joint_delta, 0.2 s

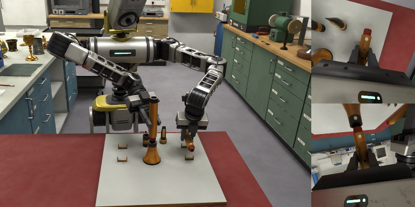R joints 108 7 -119 107 29 -64 113, 524 68 172, 85 28 -45, -31 95 0, 28. L joints 85 34 -92 71 -79 100 -150, 474 213 72, -35 -2 -94, 11 99 -6, 25. Torso joints 469. Camera 1434 -118 643, -90 19 -39, 19 98 3

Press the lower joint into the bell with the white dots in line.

R493500497499492499503472 L500500500500500500500475
